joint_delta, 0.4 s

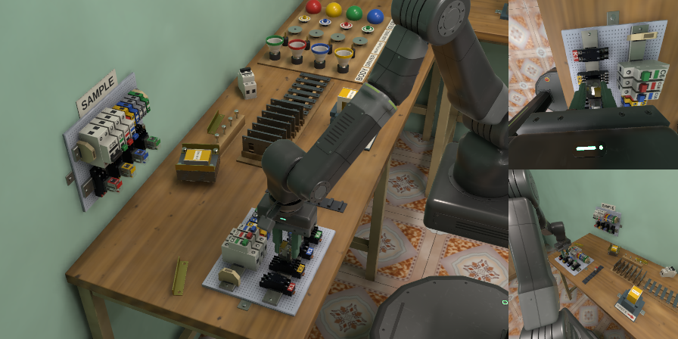R joints -58 46 81 0 53 148, 398 418 76, 0 0 -100, 100 0 0, 26. Torso joints 465. Base. Camera 48 1303 1058, 33 -70 -63, -92 -40 -3

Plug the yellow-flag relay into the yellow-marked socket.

R500510502500488500474 B500500500
